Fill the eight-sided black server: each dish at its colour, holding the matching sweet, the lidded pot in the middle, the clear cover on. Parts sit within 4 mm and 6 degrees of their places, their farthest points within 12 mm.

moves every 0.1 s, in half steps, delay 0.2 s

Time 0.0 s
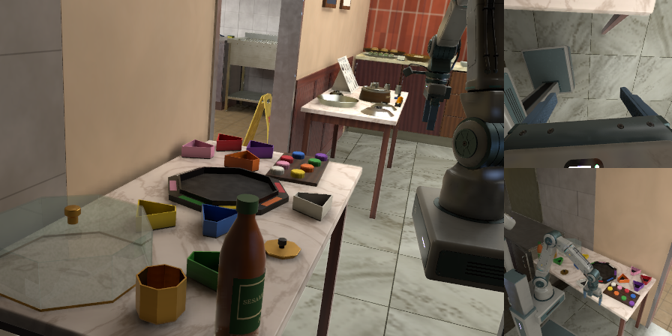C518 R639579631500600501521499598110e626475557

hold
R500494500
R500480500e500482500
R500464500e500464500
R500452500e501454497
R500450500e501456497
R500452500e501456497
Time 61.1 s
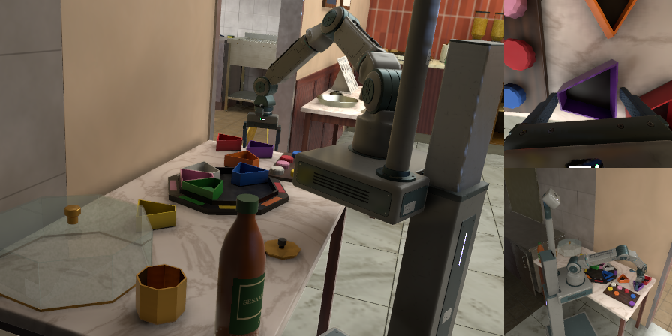C518 R515629705501600501401501511108e566513662

R500502500
hold
hold
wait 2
R500490500
R499476498
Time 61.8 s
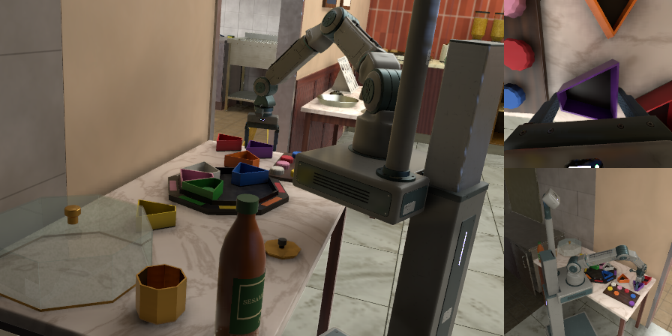C518 R515629705501600501401501511094e566513662

R498446496499502503500
R498424490499506503500e523454484
R491422473498514501500
R481436449500522500500
R471460432500532500500
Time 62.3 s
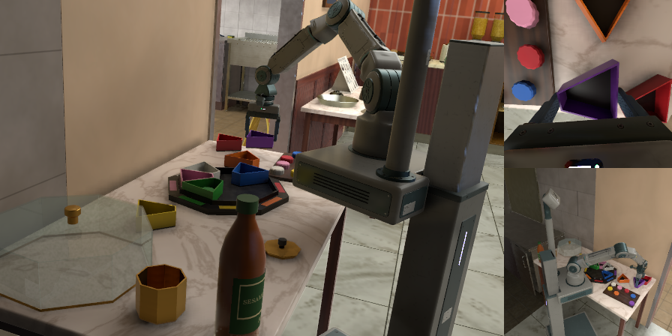C518 R515617703500600501401500514094e569507660

R469484422499536498500
R470498419499538498500
R470500419500538500500
R470498417500540500500
R470498417500540500500
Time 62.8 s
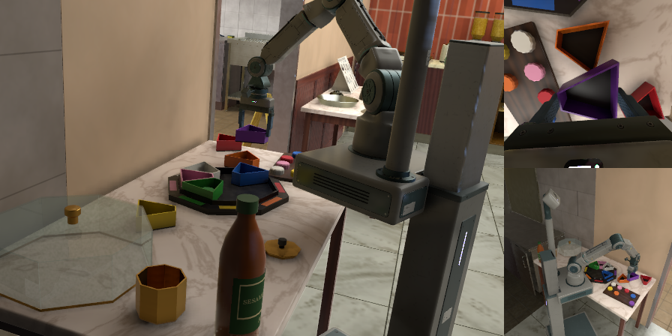C518 R507610684500600501410500544094e563494650

R469500420500538500500
R470500419497538499500
R470500417497538499500
R470500419500538500500
R470498417500538500500
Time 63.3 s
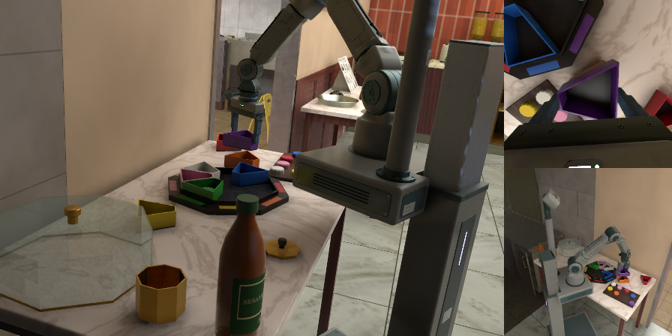C518 R498610660500600500434500575094e550485636

R470498417499538498500
R469500420499538498500
R469502420500538500500
R472506423500536500500
R477510434500532500500
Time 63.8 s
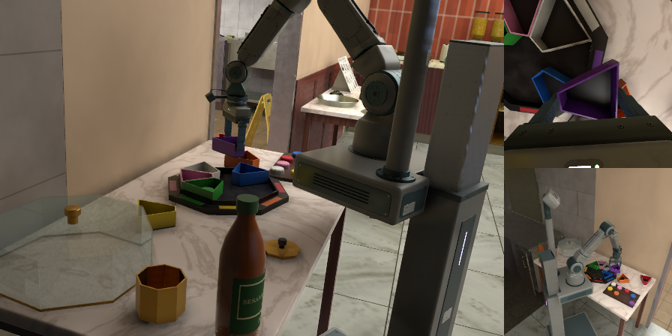C518 R489610638500600500465500594094e539481622

R483516455500522500500
R492518475500512500500
R498512490
hold
R500500500500500500500
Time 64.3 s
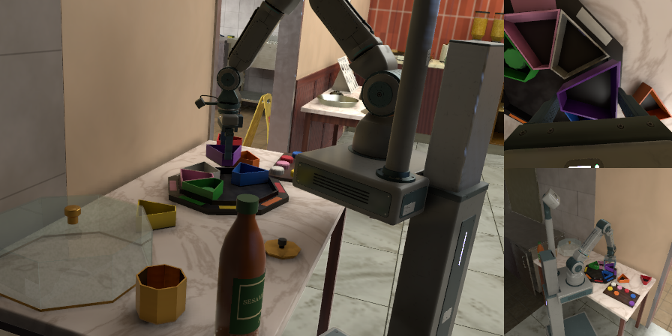C518 R485614627500600501482500598094e533482615

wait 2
R497504503
R496510506
R496516506
R498520501
R500522496498502501500
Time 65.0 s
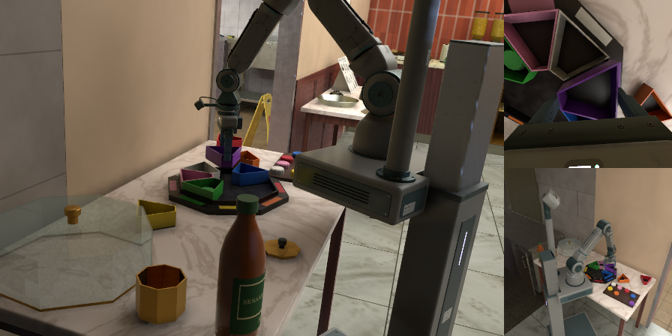C518 R485615627500600500482500598094e532484616

R502524495
R503522497500500500500
R501520497
R500520500
R501520502
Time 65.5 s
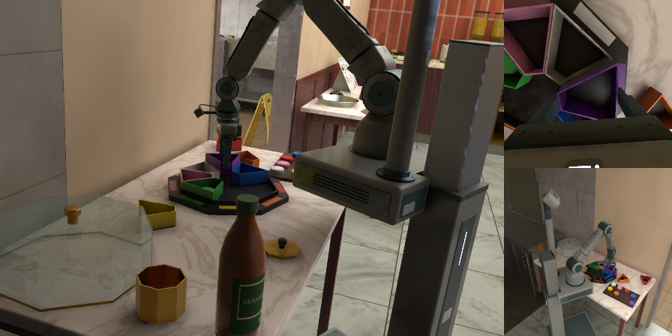C518 R485621627500600500483500599094e529487617

R500518500
R500516500
R500512500
R501508502500500500513
hold
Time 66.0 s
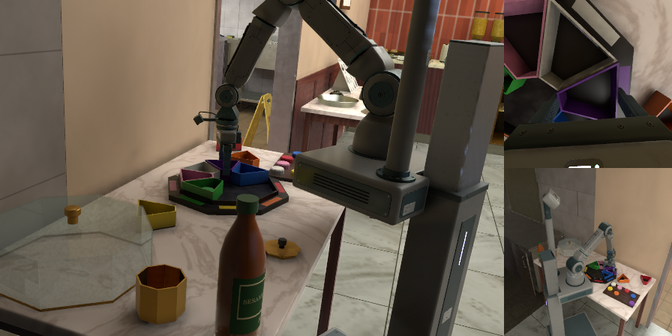C518 R485626627500600500483500599094e526491618

hold
hold
hold
hold
R500488500
R500476500
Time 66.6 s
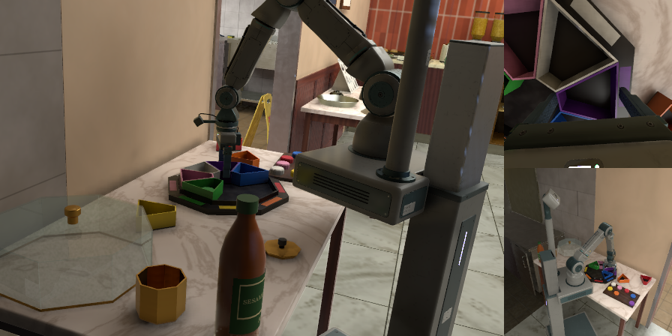C518 R485627627500600500483500599107e525492618

R500462500
R498456496500502500503
R495468489500506500500
R491486478500512500500
R482498458500522500500
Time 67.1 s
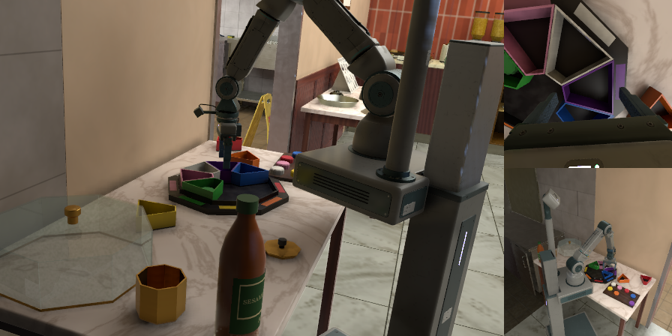C518 R485619627500600500484500599110e529487617

R475500441500530500500
R472500429502534499500
R472500427502538499500
R472500427500538500500
R471500430500538500500
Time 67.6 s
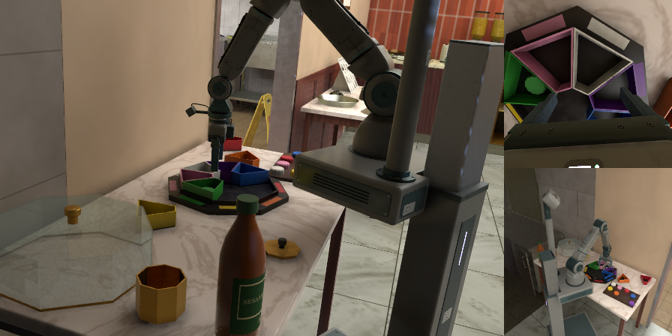C518 R479618613500600500509500600110e525485606

R471500430500538500500
R472500427500536500500
R472500427500536500500
R472500427500538500500
R472500427500538500500
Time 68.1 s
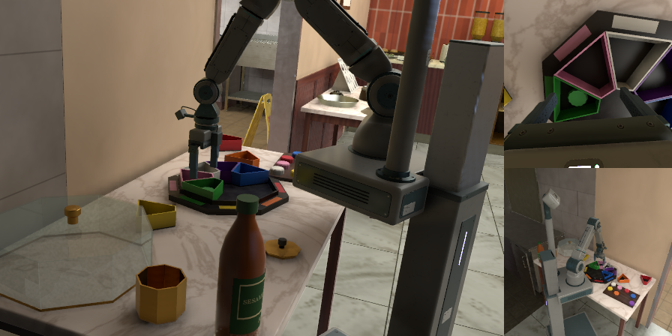C518 R471618593500600500543500591110e518486590

R471500430500536500500
R472500429500536500500
R471500430500538500500
R470500428500538500500
R472502427500536500500
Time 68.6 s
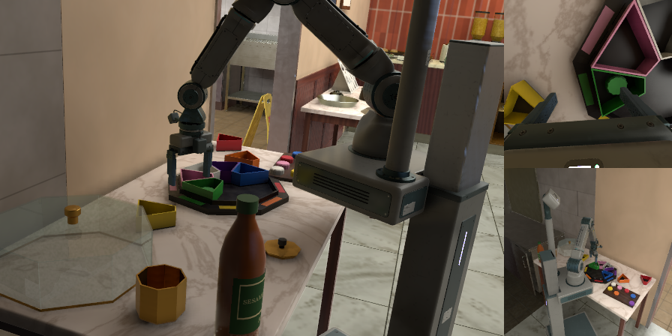C518 R462618572500600500574500568110e514490571

R472500429500536500500
R472500429500536500500
R471500430500538500500
R471502430501538502500
R472506434501534502500
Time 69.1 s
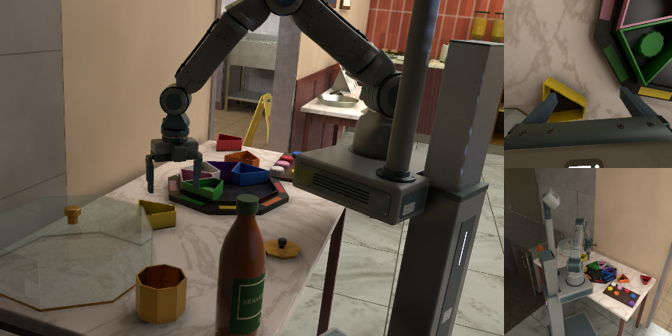C518 R455618554500600500591500542110e513494558

R478512442500530500500
R484516461500520500500
R491518480500510500500
hold
R500504500
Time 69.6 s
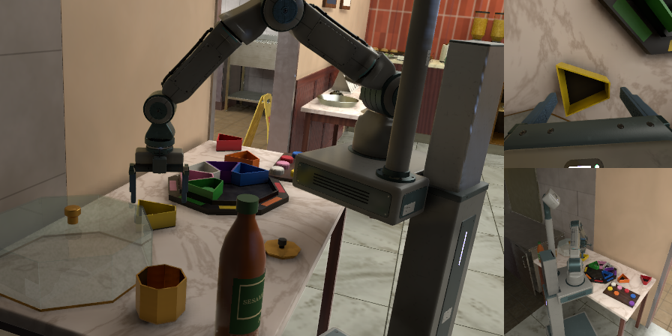C518 R448621540500600500599500517110e512502546

hold
hold
R498508501
R496520500
R496530500499500503500
R500532500
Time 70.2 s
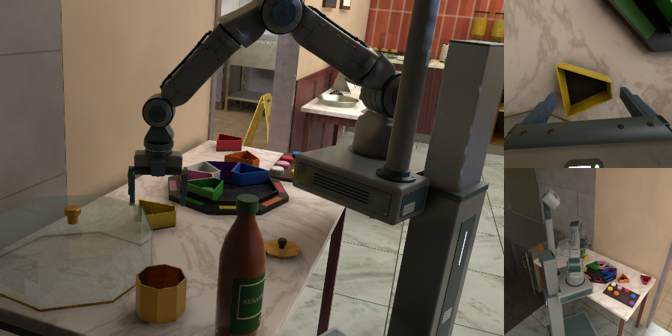C518 R448623540500600500599500516110e511503545

R503520501
R500508500
R500502500
hold
R501500502500500500483
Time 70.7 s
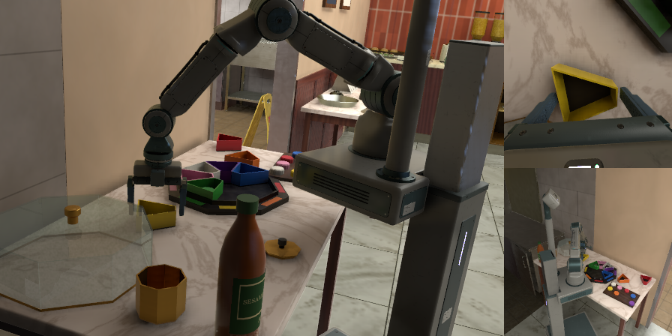C518 R448629539499600500599501516110e509507545

hold
hold
R500500500
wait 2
R500490500500500500497
R501476502501500497508
R503448503501498497500
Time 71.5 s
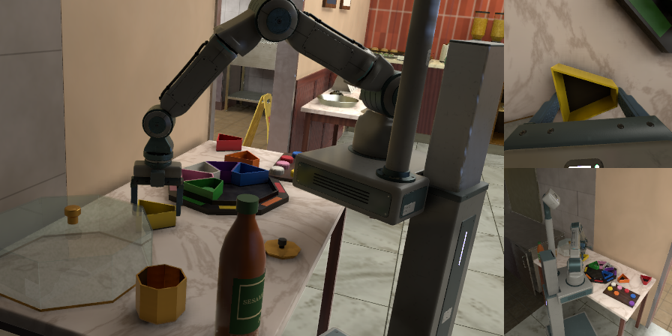C518 R448629540499600500599501516094e509507545

R507426506500494500500
R517422515500484500500
R526436526500472500500
R534462534499466498500
R537484537499464498500
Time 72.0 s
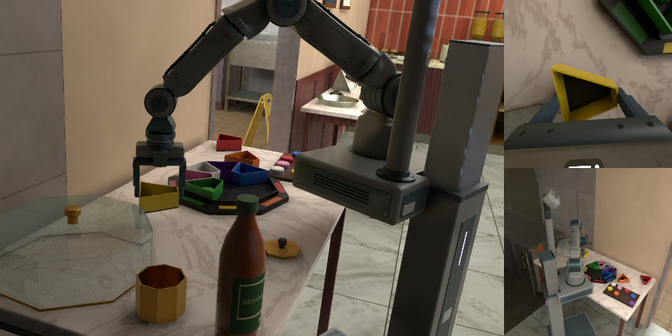C518 R449615541500600500598500522094e514497547

R537496537500462500500
R537500537500460500500
R537500537500462500500
R537498537500462500500
R537498537500462500500
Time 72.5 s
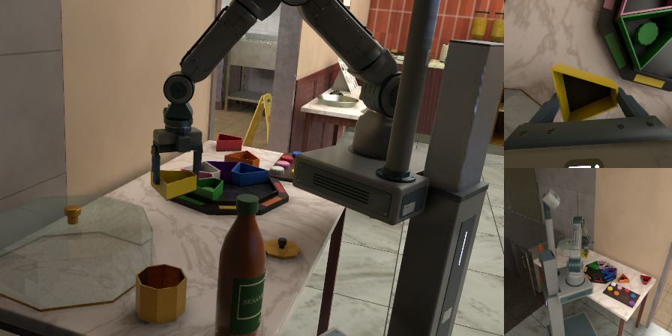C518 R459610550500600500584500554094e519488556

R538498538500462500500
R537500537499462498500
R537500537499462498500
R537500537500462500500
R539498536500462500500
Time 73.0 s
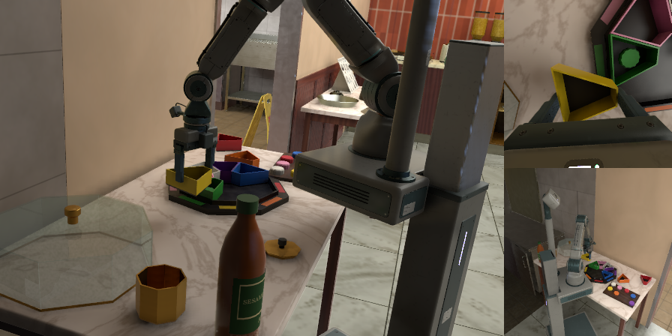C518 R469610560500600500560500580094e522482565

R537498537500462500500
R537498537500462500500
R537500537500462500500
R537500537500462500500
R537498537500462500500
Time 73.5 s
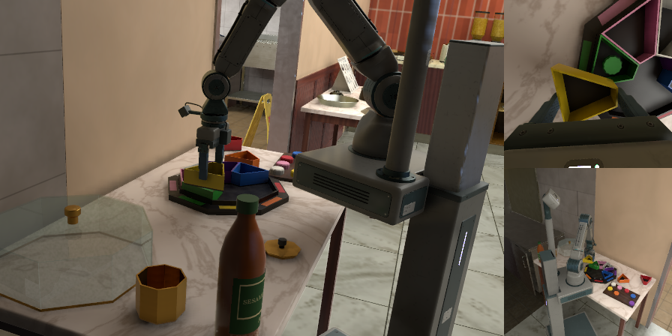C518 R479610570500600500528500596094e526477575

R537500537499464498500
R535504533499466498500
R530510531500468500500
R521516519500478500500
R513518510500490500500
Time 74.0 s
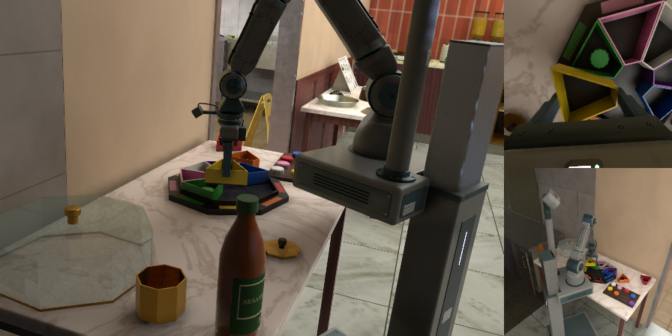C518 R489611580501600500494500600094e529475584

R504512505500496500500
hold
hold
hold
R502506506
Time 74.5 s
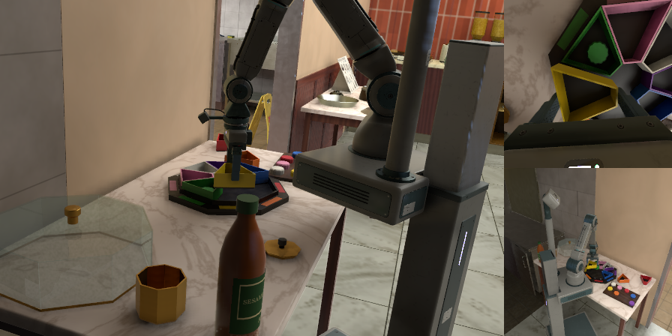C518 R492614583500600500483500599094e528476586

R506514508
R505520507499500503500
R501522502
R500524500
R500526500
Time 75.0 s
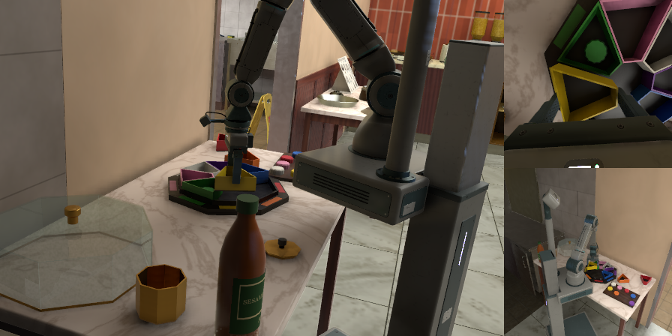C518 R493618584499600500483500599094e526478587

R500530500
R500530500
R500526496
R498520490
R497514493
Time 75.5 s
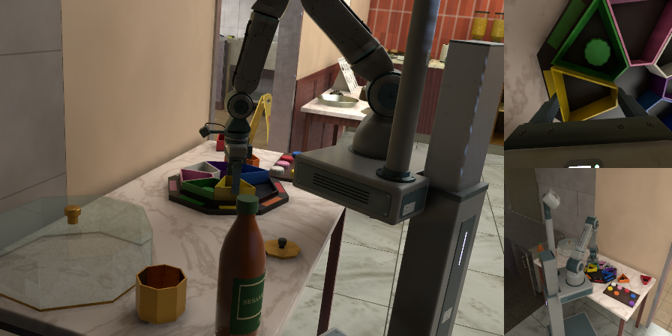C518 R493625584499600500483500599094e521482586

R497510499500500500514
hold
hold
hold
hold
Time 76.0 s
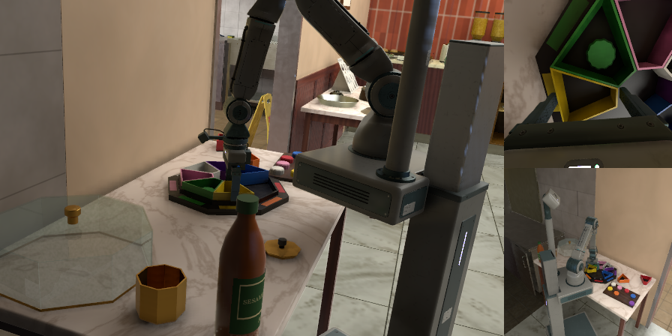C518 R492628583499600500483500598108e518485585

hold
R500488500
R502474499
R502460499
R502454504499500498500
R501466513499498498500
R503486529500494500500
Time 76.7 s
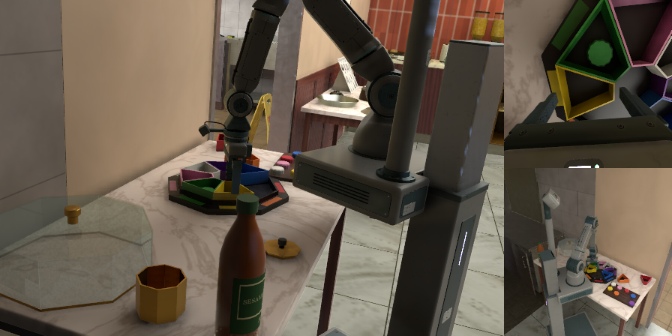C518 R492621583499600500483500598108e522482585

R504498557500486500500
R509500583500480500500
R511500604500478500500
R512500610500476500500
R512500610500474500500
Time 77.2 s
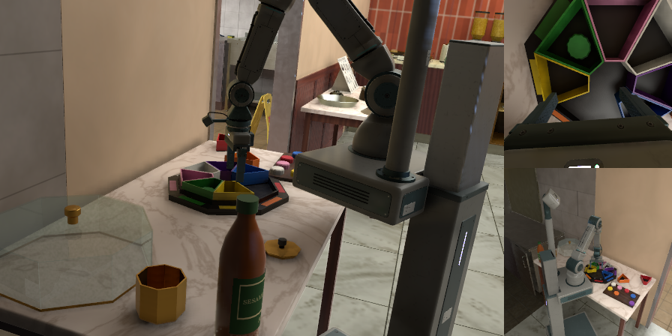C518 R494618597500600500472500596108e527479595

R512500610500474500500
R512500610500476500500
R512500610500476500500
R510500611501476502500
R510500611501476502500
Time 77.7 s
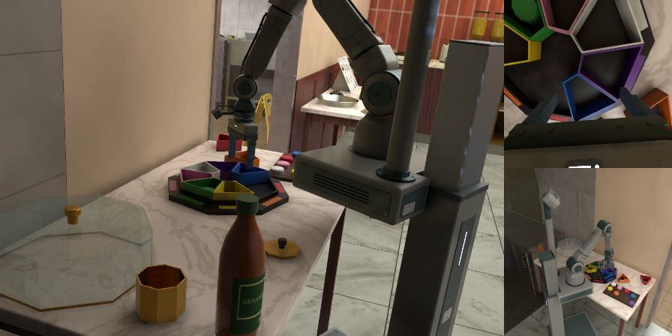C518 R497618627501600500450500587108e536481618

R512500610500476500500
R513502608500476500500
R511506598501478502500
R507510579501482502500
R505516548500488500500
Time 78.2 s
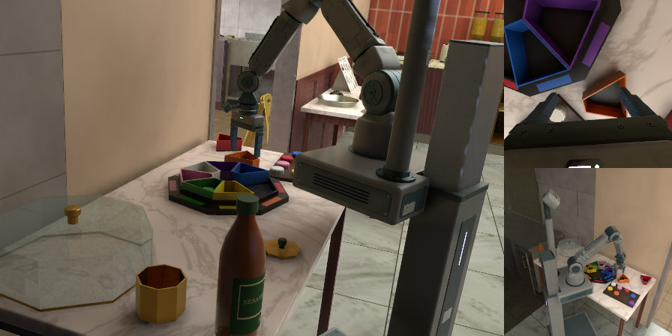C518 R501619656500600500432500573108e547488637

R502518521
R500512506
hold
hold
hold
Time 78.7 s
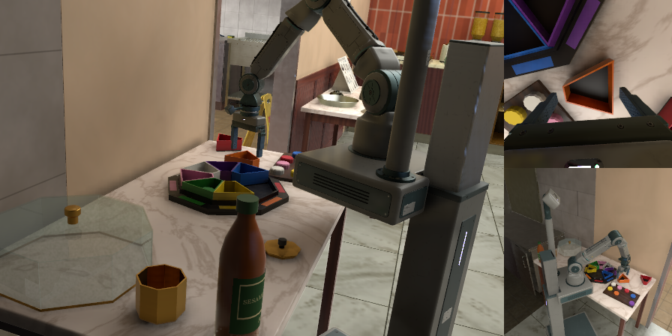C518 R502622665500600500427500568108e550494644

R500512500
R501524502502498499500
R501534502
R498532501
R499522498
R500510500
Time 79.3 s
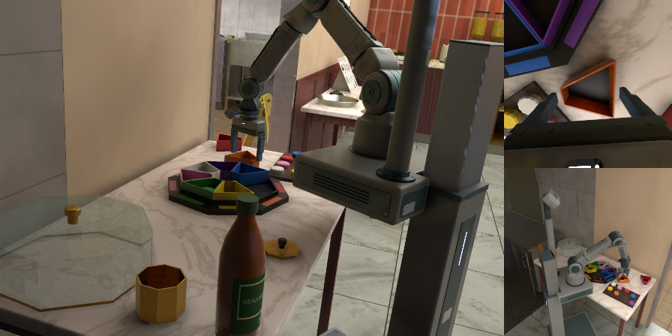C518 R502626666501600501426500568108e548497645

hold
hold
R500500500502500499485
hold
hold
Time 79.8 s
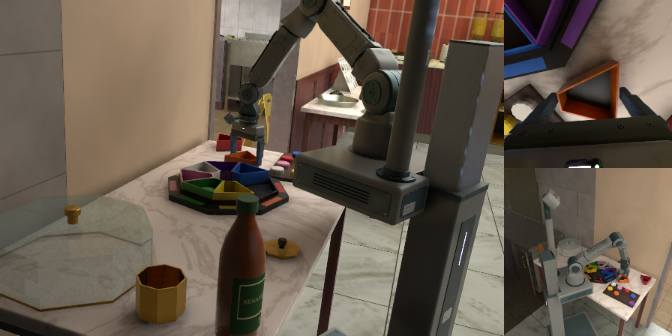C518 R502630666501600501426500567108e547499646

hold
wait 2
R500490500499500503500
R499476498
R500448496498504501500
R501426491498510501500
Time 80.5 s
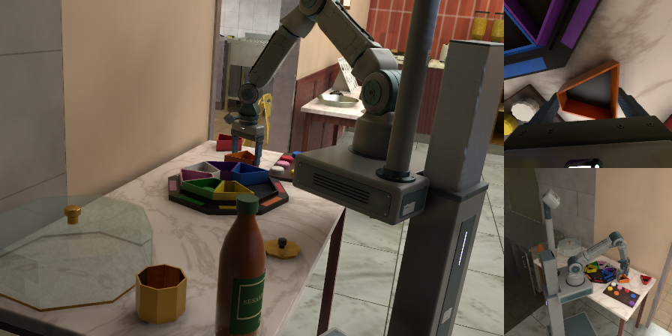C518 R502629666500600501426500567094e547498645

R502422484498520501500
R505434476500530500500
R503460471500534500500
R501484467499536498500
R502496469499538498500
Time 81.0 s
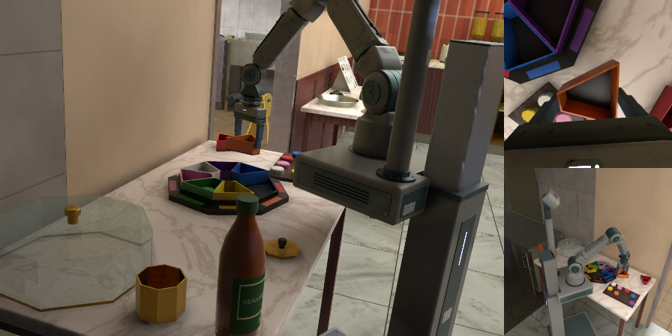C518 R502612662499600500437499577094e553486638

R502498469500538500500
R504500468500538500500
R504500468500538500500
R504500468500538500500
R504500468500536500500
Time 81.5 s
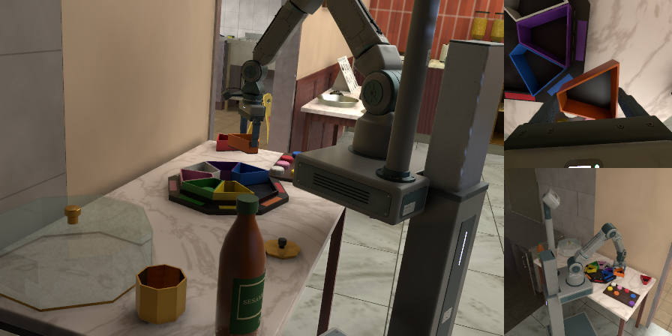C518 R503610654499600500467500594094e550481631

R504500468499536498500
R502498469499538498500
R504500468500538500500
R504500468500538500500
R504498468500538500500
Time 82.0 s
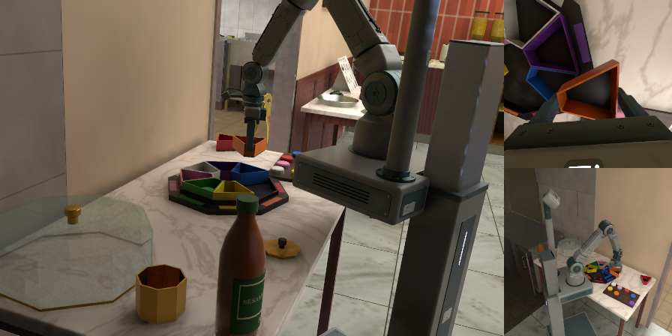C518 R503610645500600500502500600094e546478623

R503498466500536500500
R504500468500536500500
R504500468499538498500
R504500468499538498500
R504500468500538500500
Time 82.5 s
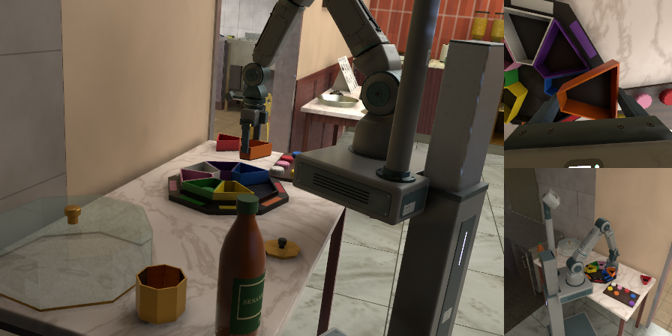C518 R504610636499600500536500593094e543475616

R504500468500538500500
R502498469500536500500
R504498468502536499500
R504500468502538499500
R504500468500538500500
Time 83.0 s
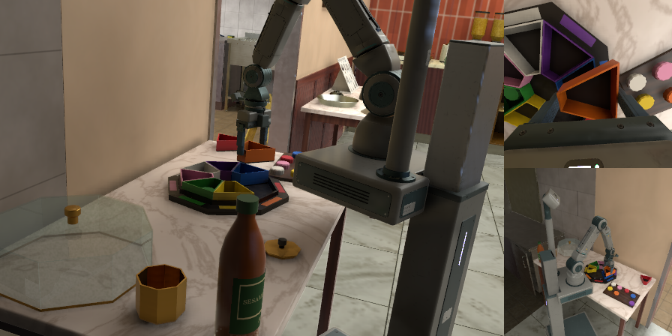C518 R505610628500600500567500575094e540473608

R502500469500538500500
R504498468500538500500
R504500468499538498500
R502500469500536500500
R504500468500536500500
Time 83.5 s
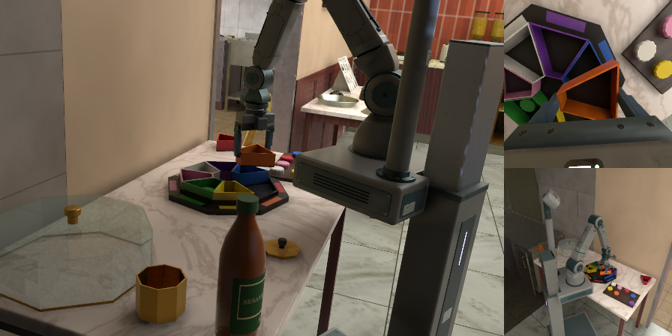C518 R506610619500600501589500546094e537472599

R504498468500538500500
R504498468500538500500
R504500468500538500500
R504500468500538500500
R502500469500536500500
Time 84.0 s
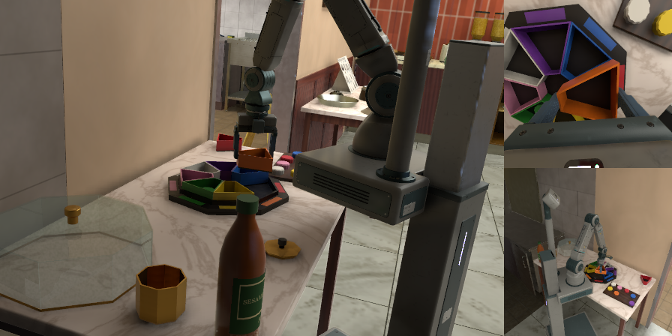C518 R506610610500600500599500513094e536471592

R502500469499536498500
R504500468499538498500
R504498468502538499500
R504498468502538499500
R504500468500536500500
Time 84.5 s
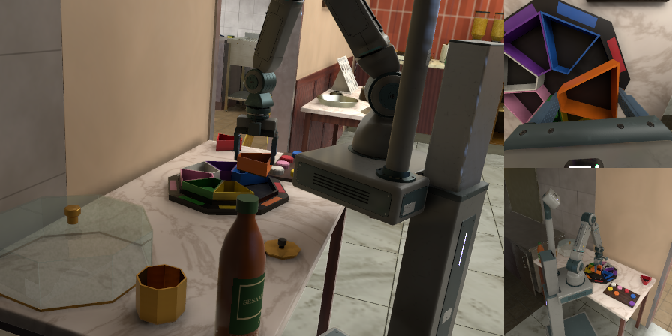C518 R507610602501600500597499477094e535471583

R504506472500534500500
R503512475500530500500
R501516482500520500500
R501518491500510500500
R501510497500504500500
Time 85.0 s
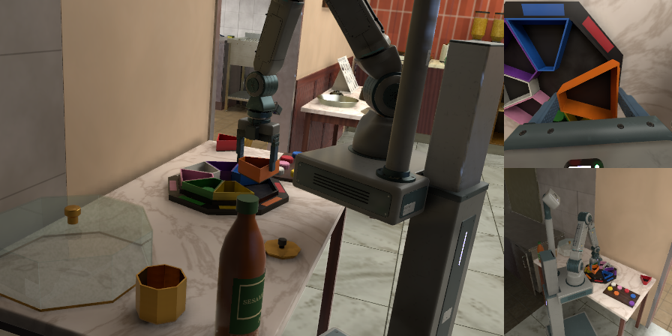C518 R508612594501600500585500447094e534471576

hold
hold
R500500500
R500502500
R494506502499500503500
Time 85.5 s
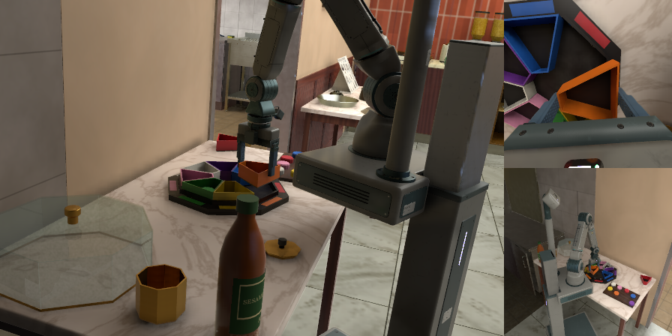C518 R508614592501600500582500443094e532472576

R491512504
R493518503499500503500
R496522500
R500524500499500503500
R500526500
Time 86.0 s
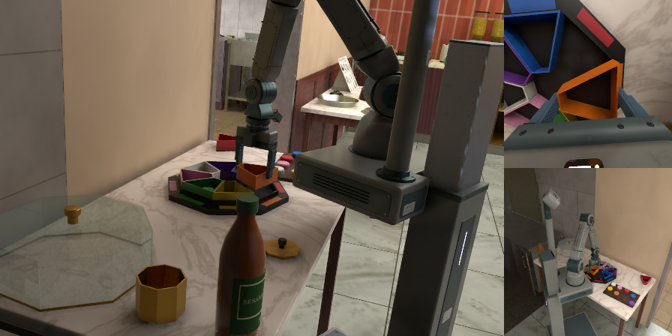C518 R507617593499600500582501443094e529474579

R502530499
R502530499
R501526497
R503520497
R503514497
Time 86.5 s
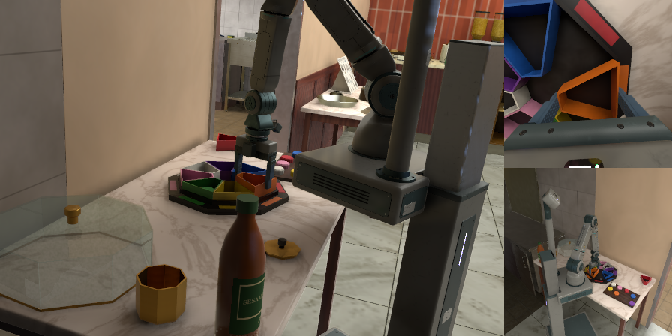C518 R507624593498600500582501443094e524480585

R502508499500500500513
R500504500
hold
hold
hold
